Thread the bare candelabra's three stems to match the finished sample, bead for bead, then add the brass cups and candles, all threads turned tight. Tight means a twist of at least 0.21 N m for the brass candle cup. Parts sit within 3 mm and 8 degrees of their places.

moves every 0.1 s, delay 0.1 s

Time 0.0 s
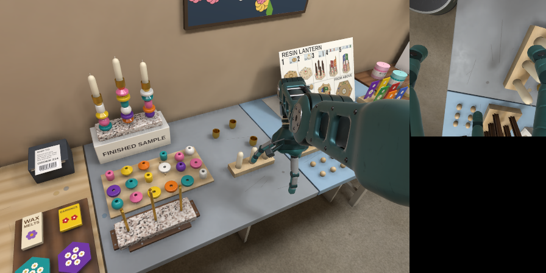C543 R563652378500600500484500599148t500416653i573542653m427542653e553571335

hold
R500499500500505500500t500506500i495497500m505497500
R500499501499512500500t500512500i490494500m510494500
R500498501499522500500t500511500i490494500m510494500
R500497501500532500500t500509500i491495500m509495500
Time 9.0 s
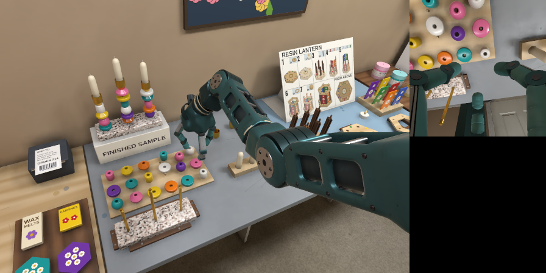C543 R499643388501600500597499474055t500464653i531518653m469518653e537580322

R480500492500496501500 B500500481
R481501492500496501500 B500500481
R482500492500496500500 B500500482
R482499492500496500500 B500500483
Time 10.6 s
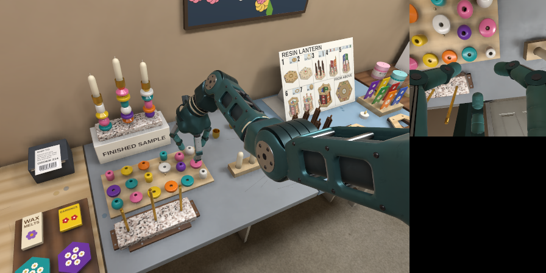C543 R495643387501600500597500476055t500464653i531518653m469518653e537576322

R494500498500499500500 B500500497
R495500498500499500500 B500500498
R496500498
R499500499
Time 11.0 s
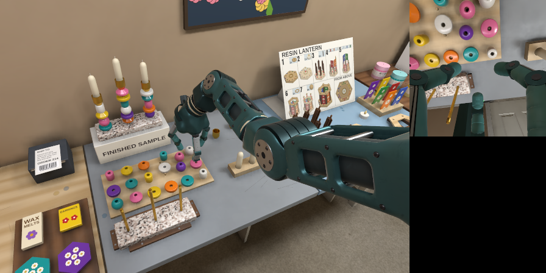C543 R494643387501600500597499477055t500464653i531518653m469518653e536576322

R501500499 B501500501
R501500499 B502500502
R500500498 B503500504
B503500505
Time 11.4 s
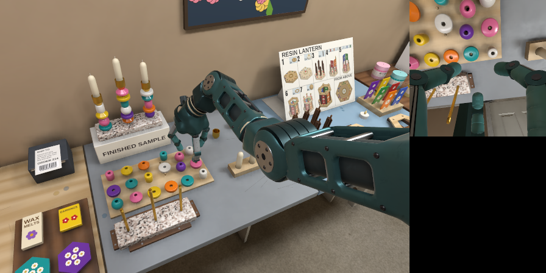C543 R494643386501600500597500478055t500464653i531518653m469518653e536576322

R500500498 B504500506
R501500498500501500500 B505500507
R501500497 B506500508
R502500498500501500500 B506500509
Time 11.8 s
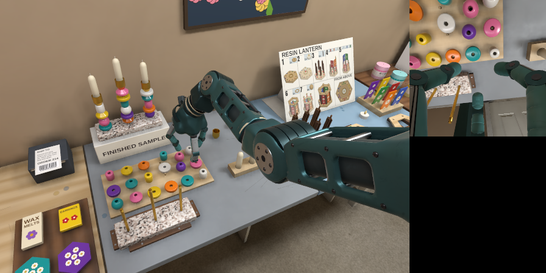C543 R493643386501600500598500478055t500464653i531518653m469518653e536578322

R503501497500502500500 B507500510
R504500497500502500500 B508500511
R505500497500502500500 B509500512
R505500497500502500500 B509500513
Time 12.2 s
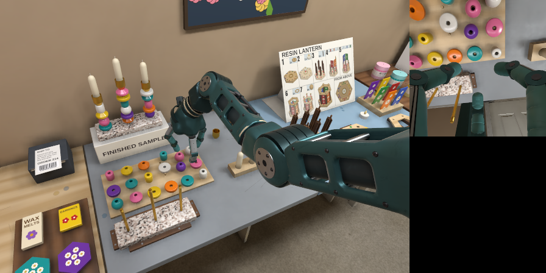C543 R492643385501600500598500479055t500464653i531518653m469518653e537580322

R505500497500502500500 B510500514
R505500497500502500500 B511500515
R506500497499503500500 B512500515
R507500497500503500500 B512500516
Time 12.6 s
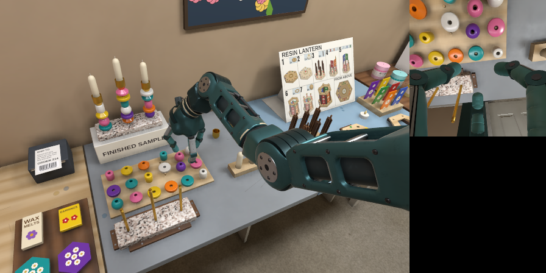C543 R491643385500600500598500480055t500464653i531518653m469518653e539583323

R508500497500503500500 B512500517
R508500496500503500500 B513500518
R507500496500503500500 B514500519
R508501495500504500500 B514500520
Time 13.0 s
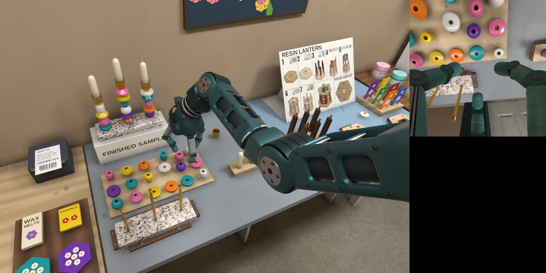C543 R490643384500600500598500480055t500464653i531518653m469518653e541587324

R508500496500504500500 B515500520
R509500496500504500500 B516500521
R510500497500504500500 B516500521
R511500496499504499500 B516500522
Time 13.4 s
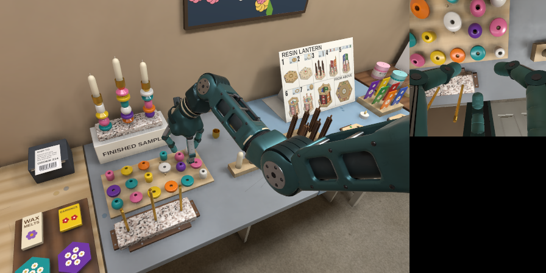C543 R490643384500600500598500480055t500464653i531518653m469518653e543590325

R510500495500504499500 B516500522
R510500495500504500500 B517501523
R510500496500504500500 B517501524
R511500496500504500500 B517501523
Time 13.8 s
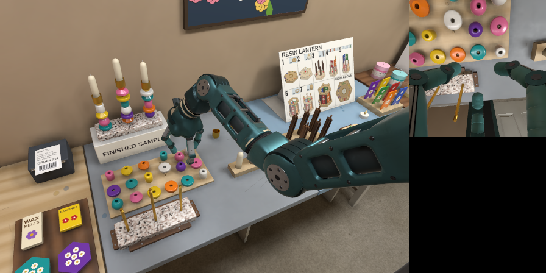C543 R490643384500600500598500481055t500464653i531518653m469518653e545593327

R512500497500505500500 B517501522
R513500496500505500500 B518501523
R512500496500505500500 B518501524
R512501496500505500500 B518501524
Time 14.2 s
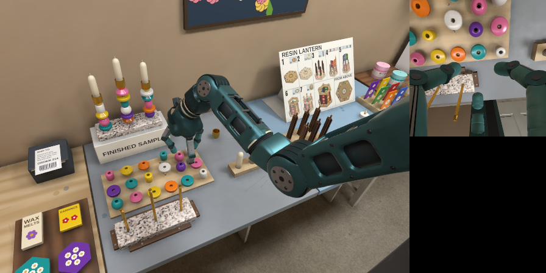C543 R490643383500600500598500481055t500464653i531518653m469518653e548596329

R512500496500505500500 B518501523
R513500496500504499500 B518501523
R513500497500505499500 B518501523
R512500497499505500500 B518500524
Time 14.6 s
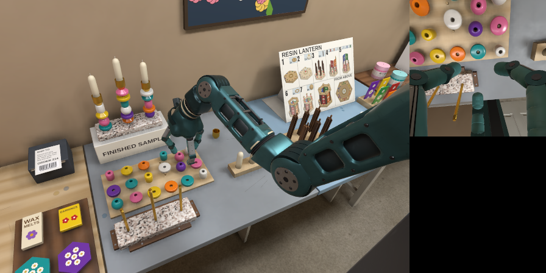C543 R491643384501600500598500481055t500464653i531518653m469518653e550599331

R512500496499505500500 B518500524
R512500496500504500500 B518501524
R512500495500504500500 B518501524
R512500496500505500500 B518500523
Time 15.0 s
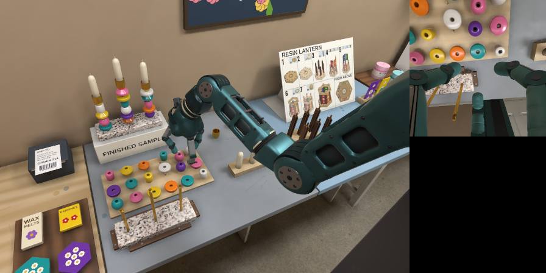C543 R491643383500600500598500482055t500464653i531518653m469518653e553601334

R512500497500505500500 B517500522
R512500497500505500500 B517500523
R511500497500505499500 B517501523
R511500497500504499500 B517501523
